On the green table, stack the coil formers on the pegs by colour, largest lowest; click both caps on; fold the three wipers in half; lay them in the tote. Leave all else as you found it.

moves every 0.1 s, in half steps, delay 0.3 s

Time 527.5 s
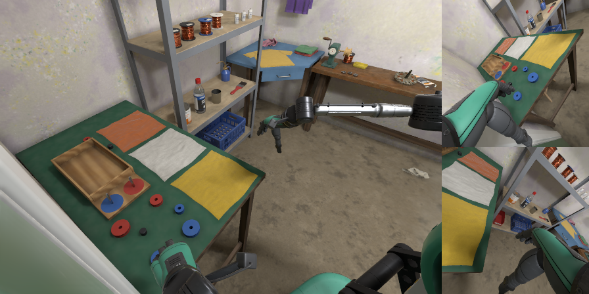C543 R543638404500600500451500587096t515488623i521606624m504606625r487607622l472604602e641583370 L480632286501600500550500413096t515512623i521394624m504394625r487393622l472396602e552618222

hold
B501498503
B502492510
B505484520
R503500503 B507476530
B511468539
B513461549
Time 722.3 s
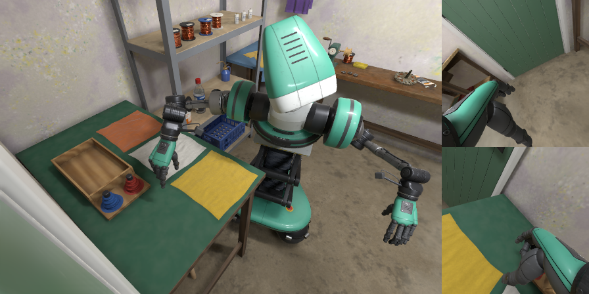C543 R452651372500600500461500408057t515500625i517596627m505548599r490538583l480536570e444639470 L655700350500600501538499593096t515512623i521394624m504394625r487393622l472396602e665675450

Rr500511498l501514494
Rl501505497
Rr500505499
hold
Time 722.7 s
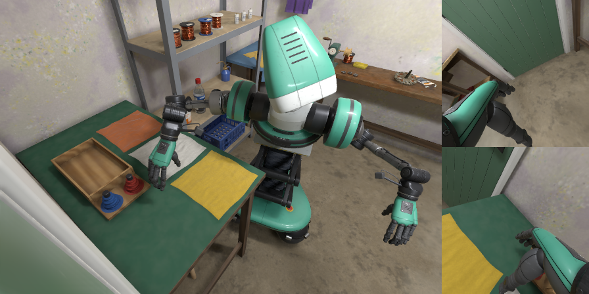C543 R452651372500600500461500408096t515488623i521604625m504603626r488599623l471599605e444639470 L655700350500600501538499593096t515512623i521394624m504394625r487393622l472396602e665675450

R500500500 L500496500
R500502500e502492504 L500490500e502492501
Re502484510 L500482500e504484501
Re504474514 L500478500e506476502
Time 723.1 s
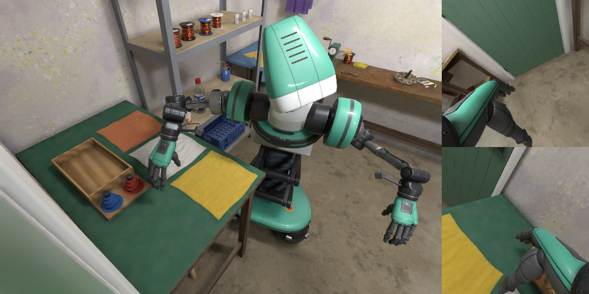C543 R452651372500600500461500408096t515488623i521604625m504606625r487607622l472602604e444639470 L655700350500600501538499593096t515512623i521394624m504394625r487393622l472396602e665675450

Re506472515 L502476501e506474502
R500502500e507468516 L500470500e505468504
Re507466516 L500466500499500502500e507464504
Re507462516 L500462500e507460504
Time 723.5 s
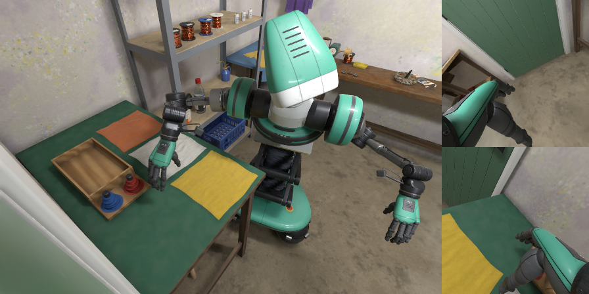C543 R452651372500600500461500408096t515488623i521604625m504606625r487607622l472602604e445636471 L655696350500600500538500593096t515512623i521394624m504394625r487393622l472396602e666672450

Re509462515 L502460501e509460502
Re509460515 L502454501e507456501
Re510462513 L500456503e509456502
Re511464512 L500454500e508456499
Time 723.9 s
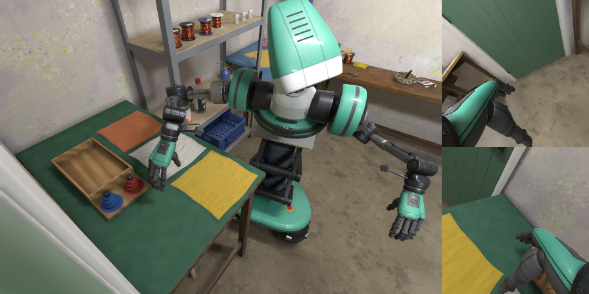C543 R452651372500600501461500408096t515488623i521604625m504606625r487607622l472602604e446630474 L655688350499600500538501593096t515512623i521394624m504394625r487393622l472396602e667665451

Re510466510 L500456500e508456499
Re511468509 L500454500e508456499
R499500502e511470509 L500456500e508456499
Re511470509 L500458500e507456501
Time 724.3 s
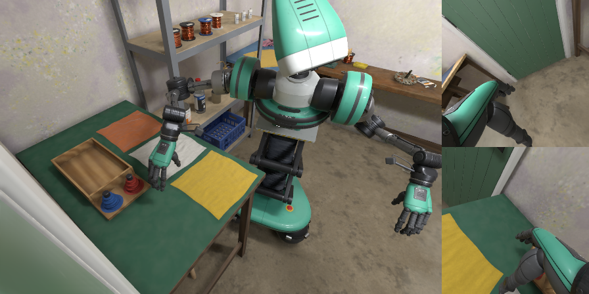C543 R452651372500600500461500408096t515488623i521604625m504606625r487607622l472602604e448622477 L655679350499600500538500593096t515512623i521394624m504394625r487393622l472396602e669656451

Re511468506 L500460500e507456501
Re511470506 L500464500501500498500e504458501
R500498500e509474505 L500468500e504464501
Re507480504 L500472500e504472501
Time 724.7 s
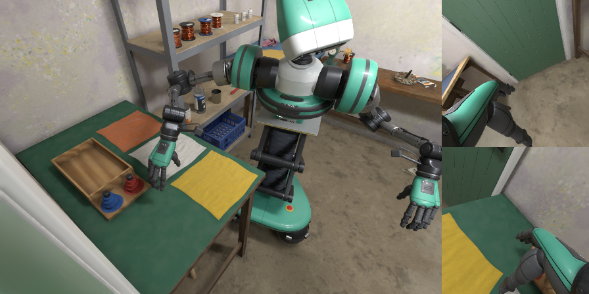C543 R452651372500600500461500408096t515488623i521604625m504606625r487607622l472602604e450615479 L655670350499600500538500593096t515512623i521394624m504394625r487393622l472396602e670647451

Re506486502 L500480500e504478501
R500498500 L500482500e503482500
L500486500e502488501
Le502494501
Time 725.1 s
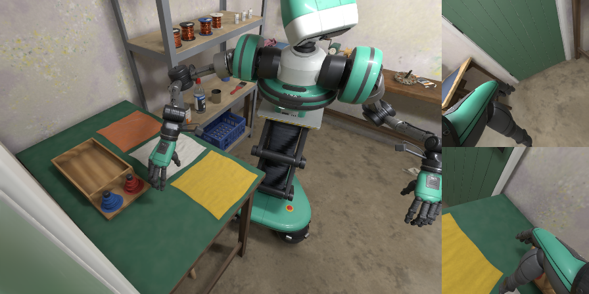C543 R452651372500600500461500408096t515488623i521604625m504606625r487607622l472602604e452610479 L655664350500600501538500593096t515512623i521394624m504394625r487393622l472396602e672640450

hold
hold
L500498500
hold
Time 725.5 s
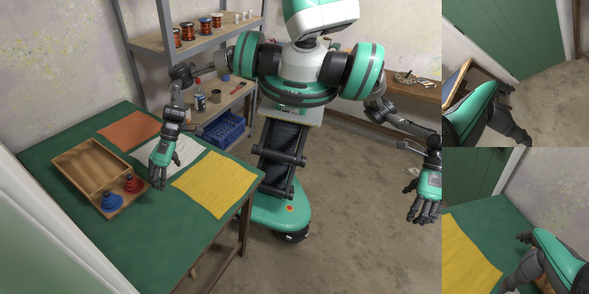C543 R452651372500600500461500408096t515488623i521604625m504606625r487607622l472602604e453608480 L655662350500600501538500593096t515512623i521394624m504394625r487393622l472396602e672637451

hold
R501496498
R504498495 B500500498
R508498491500498500500 B500499496
R510500488 B500498493
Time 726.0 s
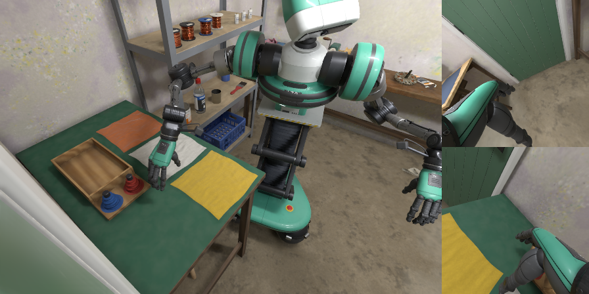C543 R452651372500600500461500408096t515488623i521604625m504606625r487607622l472602604e453608480 L655662350500600501538500593096t515512623i521394624m504394625r487393622l472396602e672637451

R513500485500496500500 B499498492
R517500480500496500500 B499498490
R522498477500494500500 B499498488
R526498472500494500500 B499497486
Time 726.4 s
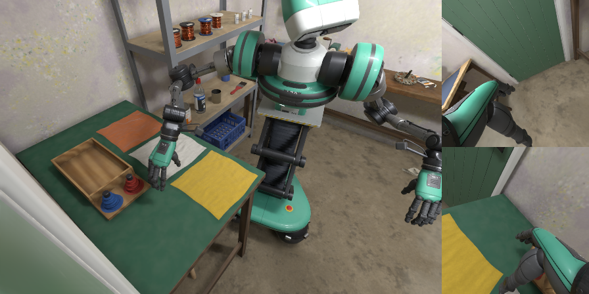C543 R452651372500600500460500408096t515488623i521604625m504606625r487607622l472602604e453610479 L653662349500600501539500592096t515512623i521394624m504394625r487393622l472396602e672637450

R525498469500494500500 B499497484
R528500466500494500500 B499496483
R531498463500492500500 B499496481
R533500460500492500500 B499496480
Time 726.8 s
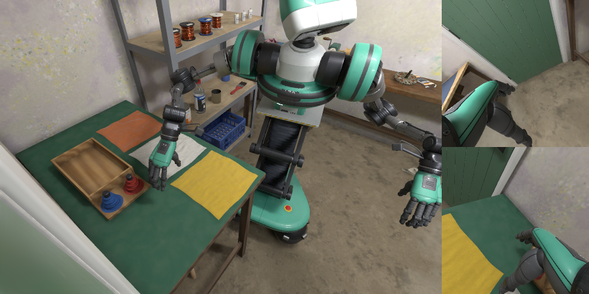C543 R453651372500600501461501408096t515488623i521604625m504606625r487607622l472602604e454613479 L648662347500600501542500591096t515512623i521394624m504394625r487393622l472396602e670637447

R536498460498492499500 B499496478
R538498457498492499500 B499495477
R540500455500490500500 B498495476
R540500452500490500500 B498495476
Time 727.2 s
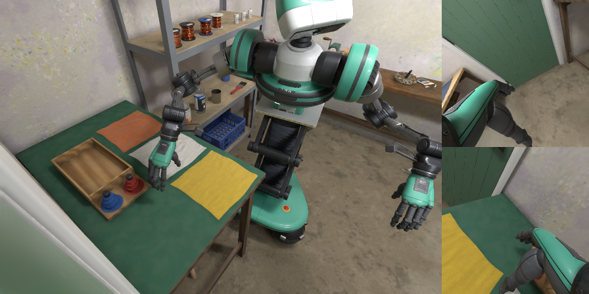C543 R453651372500600501461501408096t515488623i521604625m504606625r487607622l472602604e455617478 L640662345500600501547500588096t515512623i521394624m504394625r487393622l472396602e668637444

R541500451499490502500 B498495475
R544498450499490502500 B499494475
R545500449500490500500 B499494475
R542500449500490500500 B499495475
